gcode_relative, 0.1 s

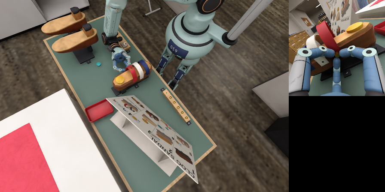R 438 -113 82, 35 94 0, 48 -18 -86, 14, tips 0 -14 132, 13 8 132, -14 7 132. Base. Camera 708 184 746, -31 -17 -94, -65 75 7

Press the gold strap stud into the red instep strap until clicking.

G91 G1 X-0.7 Y-3.5 Z-1.0 A0.0 B0.0 C0.0 S15.2
M100 (thumb) 0.0 -1.9 0.0
